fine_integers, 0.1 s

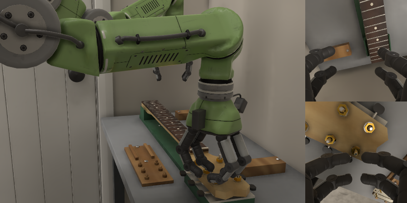R 398 -141 928, -1 0 -100, 52 -85 0, 14, tips 18 -15 131, 18 15 131, -18 14 130, -18 -14 130. L 482 412 1015, 0 0 -100, -97 26 0, 66, tips 19 41 146, 18 -41 146, -18 -41 146, -18 41 146. Base. Camera 159 -706 1222, 22 94 -24, 97 -23 0
39817,-14128,92816,-30219,-8518,147,1449,1807,-1525,13106,1842,1524,13096,-1842,1400,13026,-1842,-1426,13021,48180,41201,101499,-19116,24903,7,6581,1857,4076,14604,1842,-4104,14646,-1842,-4117,14630,-1842,4088,14630,0,0,0

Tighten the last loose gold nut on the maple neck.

39811,-14154,91662,-30225,-8626,163,1382,1799,-1505,13104,1842,1472,13077,-1842,1400,13079,-1842,-1489,13053,48218,41209,101451,-19127,24910,0,6645,1857,4093,14605,1842,-4183,14649,-1842,-4204,14632,-1842,4176,14633,16,12,2
